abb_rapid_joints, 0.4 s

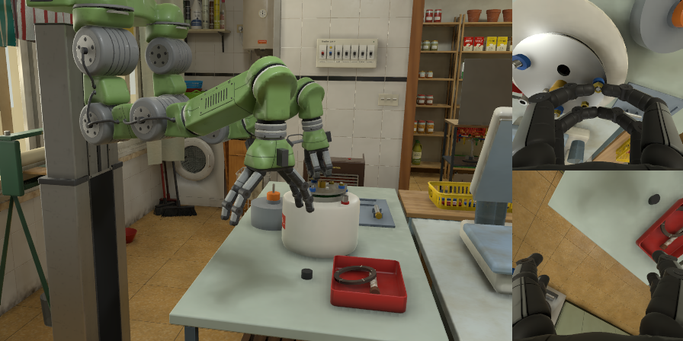R joints 23 -2 87 28 62 -149 -2, 506 -376 228, 0 1 -100, 76 66 0, 126, tips 19 -85 140, 18 85 140, -18 85 140, -18 -85 140. L joints -12 3 59 57 120 140 65, 578 120 189, 18 7 -98, -33 94 0, 8, tips 19 12 130, 18 -12 131, -18 -6 130, -18 6 130. Torso joints 754. Base. Camera 646 -1235 503, -19 96 -21, 98 19 1
T_ROB_R: MoveAbsJ [22.9,-1.7,87.3,27.5,61.6,-149.4,-2.5], vmax, fine, tool0;
T_ROB_R: g_MoveTo 126.1;
T_ROB_R: Set_thumb [18.6,-85.2,139.8];
T_ROB_R: Set_index [18.4,84.8,139.8];
T_ROB_R: Set_middle [-18.4,85.1,139.8];
T_ROB_R: Set_ring [-18.4,-85.2,139.7];
T_ROB_L: MoveAbsJ [-11.7,3.0,58.7,56.7,120.2,139.7,64.7], vmax, fine, tool0;
T_ROB_L: g_MoveTo 7.6;
T_ROB_L: Set_thumb [18.9,11.9,129.9];
T_ROB_L: Set_index [18.4,-11.7,130.6];
T_ROB_L: Set_middle [-18.4,-5.8,129.8];
T_ROB_L: Set_ring [-18.4,6.1,129.8];
Set_torso [754.4];
Set_base [0.0,0.0,0.0];

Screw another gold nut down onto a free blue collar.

T_ROB_R: MoveAbsJ [22.9,-1.7,87.3,27.5,61.6,-149.4,-2.4], vmax, fine, tool0;
T_ROB_R: Set_thumb [18.6,-84.7,139.8];
T_ROB_R: Set_index [18.4,85.0,139.9];
T_ROB_R: Set_middle [-18.4,84.9,139.8];
T_ROB_R: Set_ring [-18.4,-84.8,140.2];
T_ROB_L: MoveAbsJ [-8.5,0.2,63.9,52.6,133.6,135.3,18.0], vmax, fine, tool0;
T_ROB_L: g_MoveTo 0.0;
T_ROB_L: Set_thumb [18.9,8.9,128.5];
T_ROB_L: Set_index [18.4,-5.5,126.9];
T_ROB_L: Set_middle [-18.4,-0.8,127.1];
T_ROB_L: Set_ring [-18.4,1.1,127.0];
Set_base [0.1,-0.1,0.0];
